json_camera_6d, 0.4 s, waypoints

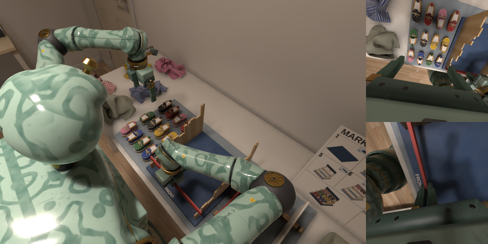R -36 229 753, 1 65 76, 75 -50 42, 5. L -154 -124 797, 2 65 76, 66 56 -50, 110. Base. Camera 799, -2 -65 -76
{"right": {"position": [-0.036, 0.229, 0.753], "rotation": [-0.658, -0.566, 0.497, 0.753, -0.505, 0.423], "gripper": 0.005}, "left": {"position": [-0.154, -0.124, 0.797], "rotation": [0.750, -0.513, 0.417, 0.661, 0.563, -0.497], "gripper": 0.110}, "base": [0.000, 0.000, 0.000]}

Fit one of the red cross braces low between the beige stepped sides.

{"right": {"position": [-0.034, 0.234, 0.757], "rotation": [-0.659, -0.563, 0.499, 0.752, -0.505, 0.424], "gripper": 0.000}, "left": {"position": [-0.155, -0.124, 0.797], "rotation": [0.750, -0.511, 0.419, 0.661, 0.560, -0.500], "gripper": 0.110}, "base": [0.000, 0.000, 0.000]}
